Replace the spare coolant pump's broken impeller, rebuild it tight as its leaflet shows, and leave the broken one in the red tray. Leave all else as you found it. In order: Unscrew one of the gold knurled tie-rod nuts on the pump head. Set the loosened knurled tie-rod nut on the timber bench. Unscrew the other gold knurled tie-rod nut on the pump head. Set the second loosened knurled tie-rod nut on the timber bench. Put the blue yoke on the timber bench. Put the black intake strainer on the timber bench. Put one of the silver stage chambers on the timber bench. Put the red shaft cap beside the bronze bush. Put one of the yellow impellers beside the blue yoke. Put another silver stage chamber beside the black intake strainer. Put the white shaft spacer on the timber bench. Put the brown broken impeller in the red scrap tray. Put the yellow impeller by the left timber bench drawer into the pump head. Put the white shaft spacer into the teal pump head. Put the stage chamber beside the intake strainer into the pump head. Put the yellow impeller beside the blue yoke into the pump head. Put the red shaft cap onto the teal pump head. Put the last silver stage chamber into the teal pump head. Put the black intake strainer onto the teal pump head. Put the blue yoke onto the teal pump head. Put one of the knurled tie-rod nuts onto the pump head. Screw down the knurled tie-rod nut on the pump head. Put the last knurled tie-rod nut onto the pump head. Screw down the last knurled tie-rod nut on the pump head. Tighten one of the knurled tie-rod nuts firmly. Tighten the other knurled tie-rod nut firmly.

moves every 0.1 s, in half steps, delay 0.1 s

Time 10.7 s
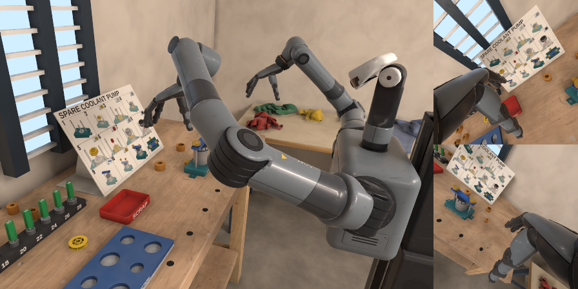C524 R551583565500600500405500530096t517487622i529606624m506607625r482607621e641595558 L470582469500600500596500471096t517513622i529394623m506393625r482393621e513563380

hold
R500496500 L500496500
R500484500e500484500 L500484500e500484500
R500470500e500470500 L500470500e500468500
R501456498e500458500 L501456498e500458500
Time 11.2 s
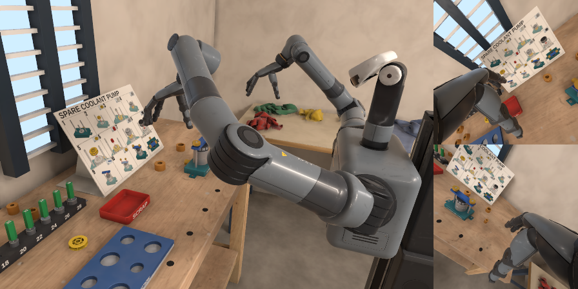C524 R550581565500600500405500530096t517487622i529606624m506607625r482607621e641593559 L470580469500600500596499471096t517513622i529394623m506393625r482393621e513561380

R501448498e497452501 L503448499e501454503
R501448498e497452501 L502448501e501454503
R500454500e500454500 L500454500e502456501
R500460500e500460500 L498462499e501460498
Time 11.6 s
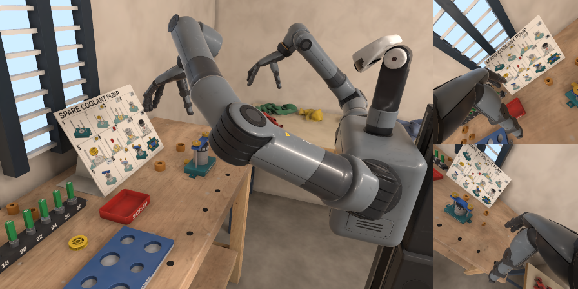C524 R551570565500600500405500530096t517487622i529606624m506607625r482607621e640583559 L470568469500600500596500471096t517513622i529394623m506393625r482393621e513552381

R500460500e500462500 L498460499e500462500
R500462500e500462500 L501462498e500462500
R500464500e500464500 L501464498e498464499
R500460500e500460500 L500460500e500460500
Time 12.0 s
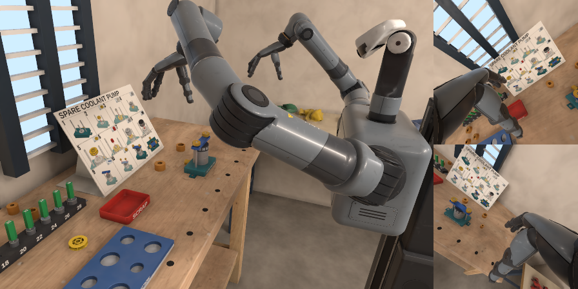C524 R550562565500600500405500530096t517487622i529606624m506607625r482607621e640575559 L470561469500600500596499471096t517513622i529394623m506393625r482393621e513543380

R500462500e500460500 L500462500e500460500
R500472500e503468499 L500472500e499464497
R501486498e504482500 L500486500e497478496
hold
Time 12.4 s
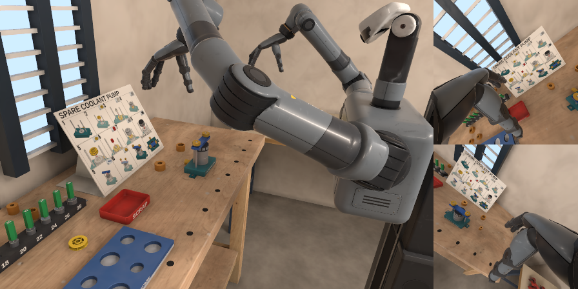C524 R551554565500600500405500530096t517487622i529606624m506607625r482607621e640567559 L470553469500600500596500471096t517513622i529394623m506393625r482393621e513535380

hold
L500500500
hold
hold
B502500491
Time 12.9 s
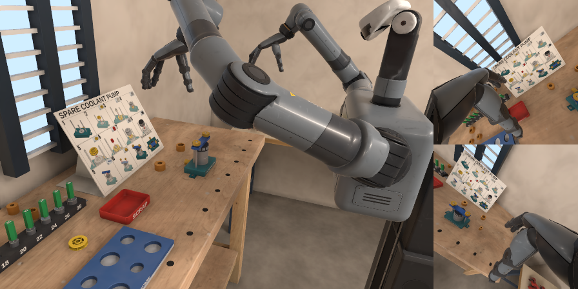C524 R550554565500600500405500530096t517487622i529606623m506607625r482607621e641566558 L470553469500600500596499471096t517513622i529394623m506393625r482393621e513534380

B505500475
R501500503 L500500504 B508500457
B509500450
B508500454
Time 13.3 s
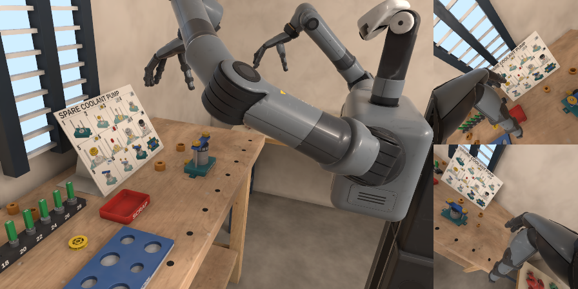C524 R557554568501600501407500536096t517487622i529606623m506607625r482607621e647566557 L471553478500600500593500465096t517513622i529394623m506393625r482393621e508534387

B505500470
hold
R498496490 L498498487
R496496491
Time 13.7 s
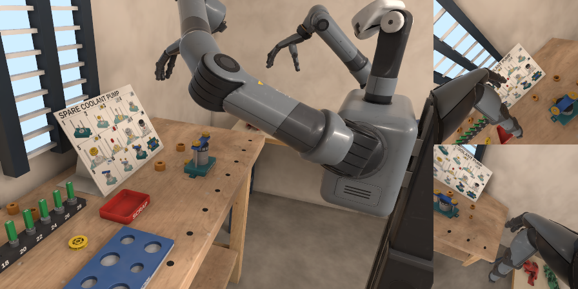C524 R570555576500600500411500545096t517487622i529606623m506607625r482607621e657566554 L474553495500600499589499455096t517513622i529394623m506393625r482393621e502534400

hold
hold
hold
hold
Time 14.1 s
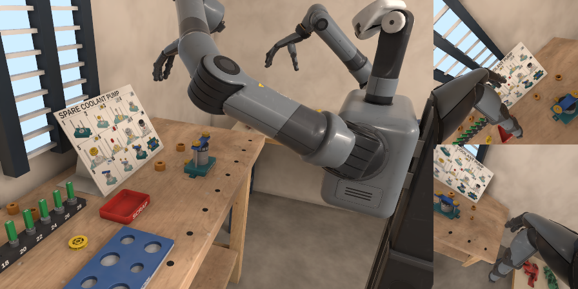C524 R568554575500600500410500544096t517487622i529606623m506607625r482607621e656566555 L473553492500600500590499456096t517513622i529394623m506393625r482393621e502534398

hold
hold
hold
L487500482500496500500
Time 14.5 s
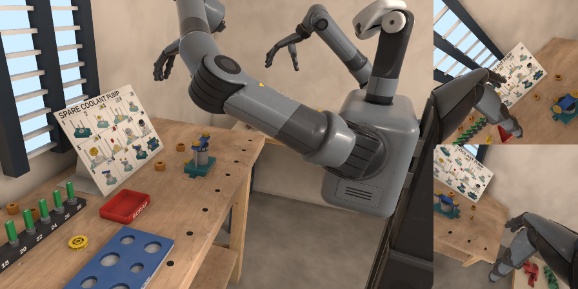C524 R568554575500600500410500544096t517487622i529606623m506607625r482607621e656566555 L473553492500600500590500456096t517513622i529394623m506393625r482393621e502534398

L473500461500492500500
L464500444500488500500
L462500436500488500500
L462498432500486500500
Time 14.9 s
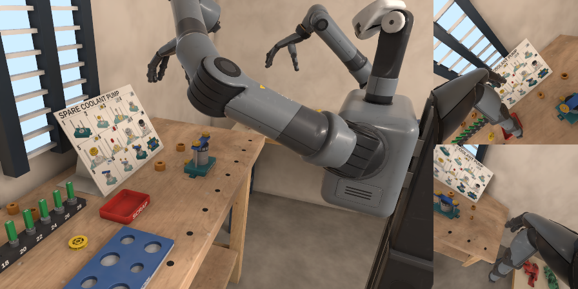C524 R568554575500600500410500545096t517487622i529606623m506607625r482607621e656566555 L469553486500600500592500461096t517513622i529394623m506393625r482393621e502535393

L463498430500486500500
L465500427500486500500
L467500421500484500500
L467498417500482500500
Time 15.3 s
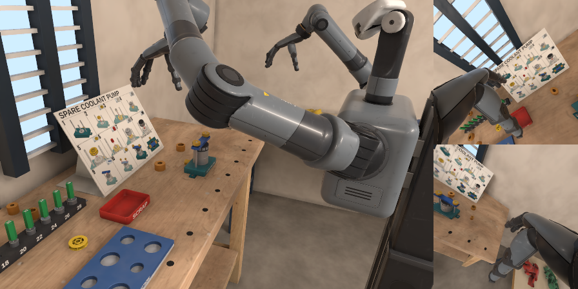C524 R568554575500600500410500545096t517487622i529606623m506607625r482607621e656566555 L461553470500600500596500471096t517513622i529394623m506393625r482393621e502536382

L468498412498484499500
L473500411498484499500
L476500410500482500500
L480500410500482500500
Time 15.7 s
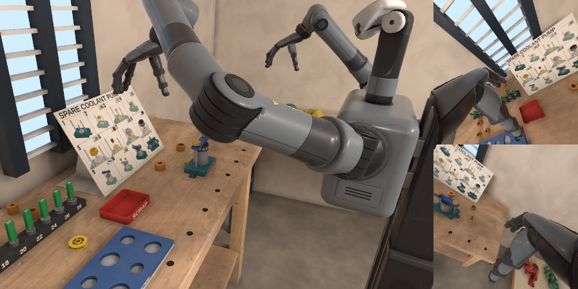C524 R568554575500600500410500545096t517487622i529606623m506607625r482607621e656566555 L454553452500600500599500483096t517513622i529394623m506393625r482393621e506537369

L485498410500482500500
L486500411498482499500
L490498413498484499500
L495500416500484500500
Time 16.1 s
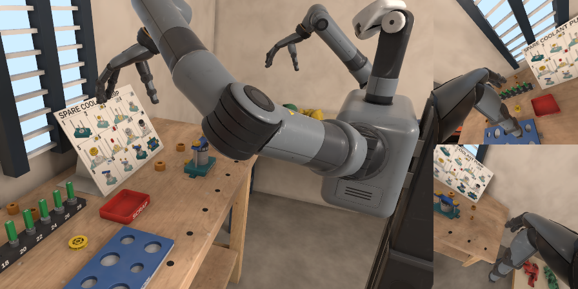C524 R568554575500600500410500545096t517487622i529606623m506607625r482607621e656566555 L450553432500600500600500497096t517513622i529394623m506393625r482393621e511538357

L497500417500484500500
L500498420500484500500
L503500427498486499500
L505500432498486499500
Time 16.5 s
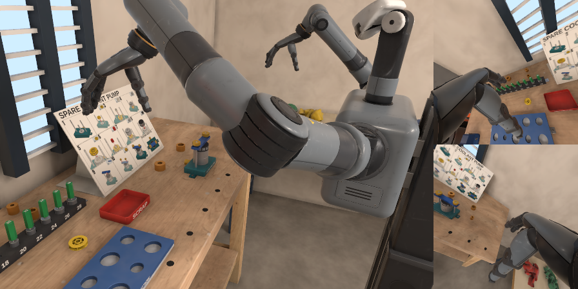C524 R568554575500600500410500545096t517487622i529606623m506607625r482607621e656566555 L450553414500600500600500509096t517513622i529394623m506393625r482393621e519539347

L506498438500488500500
L508500443500488500500
L508500452501490498500
L506500472
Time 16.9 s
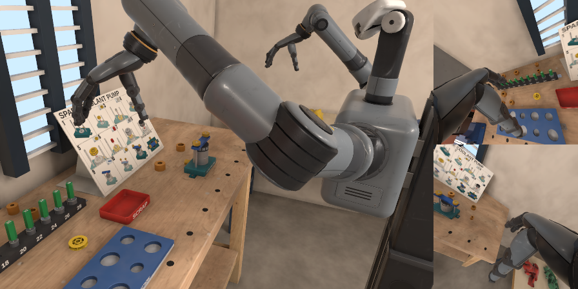C524 R568554575500600500410500545096t517487622i529606623m506607625r482607621e656566555 L451553400500600500598500518096t517513622i529394623m506393625r482393621e526539341

L500500491498498499500
hold
L499500502
hold
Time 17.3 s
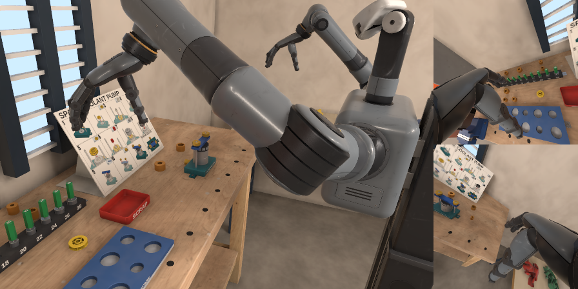C524 R568554575500600500410500545096t517487622i529606623m506607625r482607621e656566555 L451553397501600500598499521096t517513622i529394623m506393625r482393621e528539339

hold
hold
R501498498 L501498498
hold
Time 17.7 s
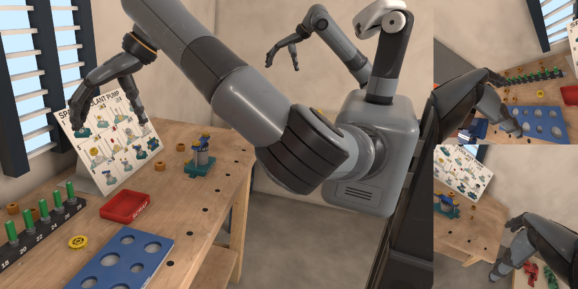C524 R568554575500600500410500545096t517487622i529606623m506607625r482607621e656566555 L452553397501600500598499521096t517513622i529394623m506393625r482393621e528539339

R500500500
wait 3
R496502498
R492508498497502501500e494506503
R485512499e490510506
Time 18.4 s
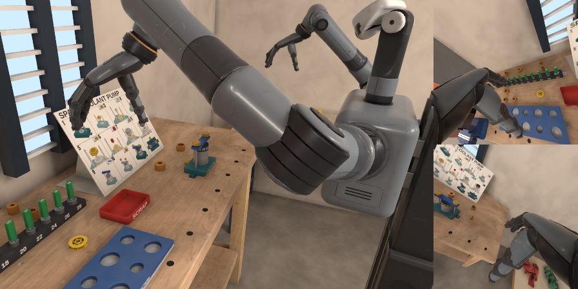C524 R568554574500600500411500545096t517487622i529606623m506607625r482607621e656566555 L452553396501600500598499521096t517513622i529394623m506393625r482393621e528539339

R479516498495504502500e487508507 L500500500
R472520494495504502500e481510510
R465524488495504502500e476514512
R458526485493506501500e472512514
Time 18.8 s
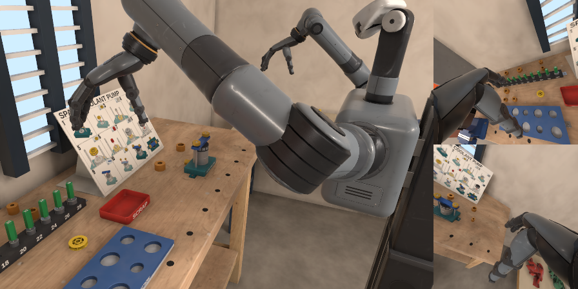C524 R562558573500600496412501547096t517487622i529606623m506607625r482607621e653568556 L452553396501600500598499521096t517513622i529394623m506393625r482393621e528539339

R453528482494506499500e467512514 Le497504501
R449528477494506499500e465514515
R443530472493504501500e460512515 Le505494498
R439530465495504502500e458510514
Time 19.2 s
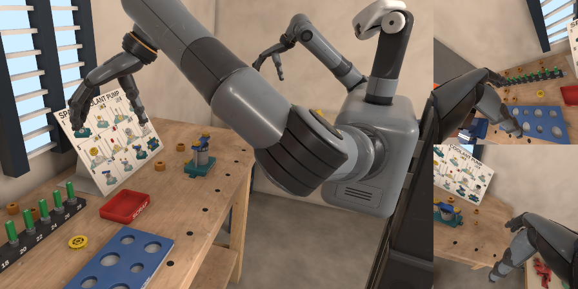C524 R552565569500600491414505551096t517487622i529606623m506607625r482607621e646570559 L452553396501600500598499521096t517513622i529394623m506393625r482393621e528540339

R438528460497504501500e454504514
R439528454498504499500e450504514
R439524449e448504513
R438524446500502500500e449498511
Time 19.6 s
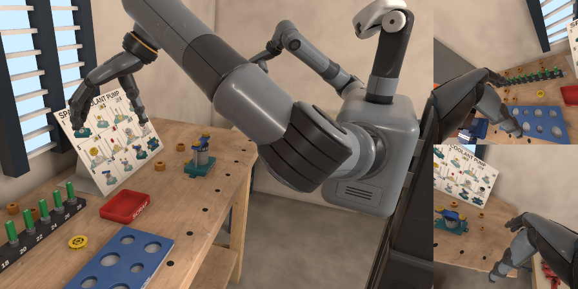C524 R540570561501599489415506553096t517487622i529606623m506607625r482607621e636571562 L452553397501600500598499521096t517513622i529394623m506393625r482393621e529539339

R443522445502502501500
R448518445504502502500
R454516446504500500500e456484506
R459516449504500500500e462476503
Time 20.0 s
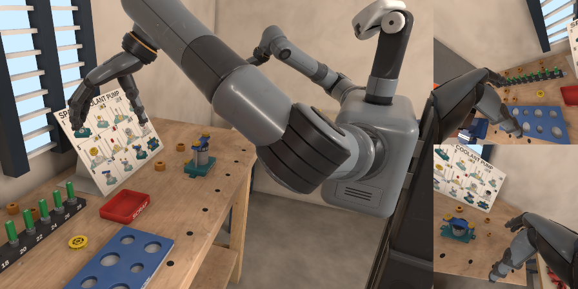C524 R526575548501600491416505554096t517487622i529606623m506607625r482607621e625569564 L452553396501600500598499521096t517513622i529394623m506393625r482393621e529539339

R466514453506500501500e465478502 Le503496499
R471512457506500501500e468482501
R477512463506502501500e473480499 Le498504499
R481510467505502503500e480478499
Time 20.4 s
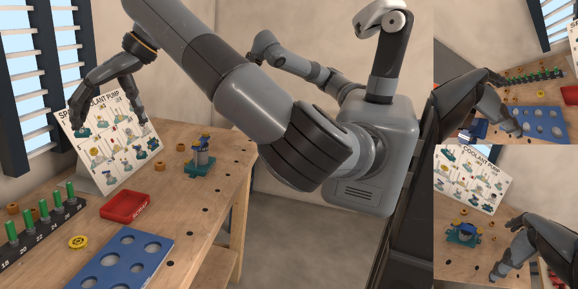C524 R519578538501600496416503555096t517487622i529606623m506607625r482607621e616565565 L452553396501600500598499521096t517513622i529394623m506393625r482393621e529538339

R486508475505500503500e481486497
R489504483e489488499
R494502490502500501500e490488497
R498502495
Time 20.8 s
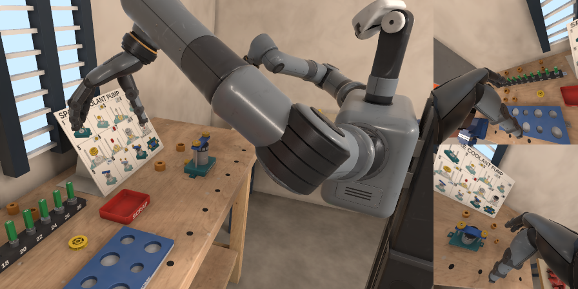C524 R516580533500600499417500555096t517487622i529606623m506607625r482607621e612561564 L452553396501600500598499521096t517513622i529394623m506393625r482393621e528539339

hold
R500500500500500500500
R500500500
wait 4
Rr501490501
Rr504458495
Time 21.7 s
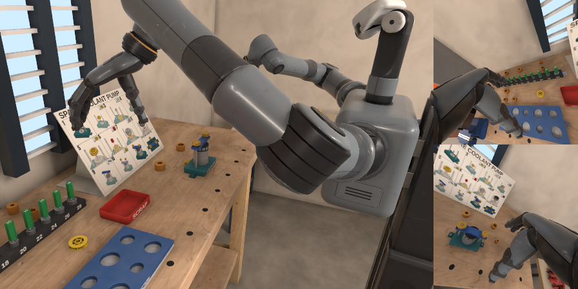C524 R515580533500600500417500555096t517487622i529606623m506607625r482607621e611560564 L452553396501600500598499521096t517513622i529394623m506393625r482393621e529539339

Rr505437468
Rr503450449
Rr501478455
hold
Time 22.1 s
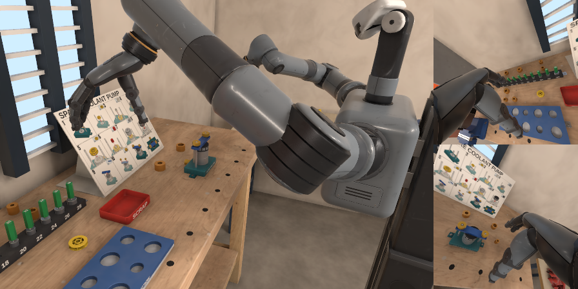C524 R515580533500600500417500555096t517487622i529606623m506607625r487543590e611560564 L452553396501600500598499521096t517513622i529394623m506393625r482393621e529539339

Rr500500492
hold
R490508493500502500500t500506502i499494501m500494500
R475522482500506500500t500511502i499489501m500488500
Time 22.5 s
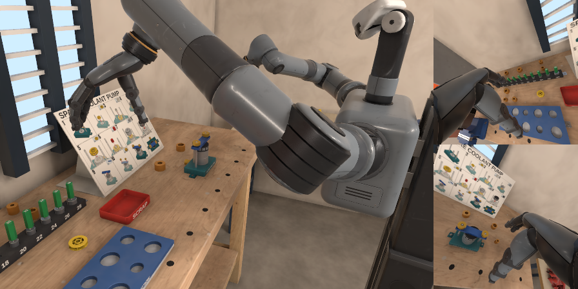C524 R515580533500600500417500555096t517487622i529606623m506607625r487540567e611560564 L452553396501600500598499521096t517513622i529394623m506393625r482393621e529539339

R457538470500512500500t500512501i499489500m500488500
R443550458500520500500t500512500i499488500m500488500
R437558453503524499500t500510500i499488500m500488500
R435560452502526501500t500512500i499487500m500488500
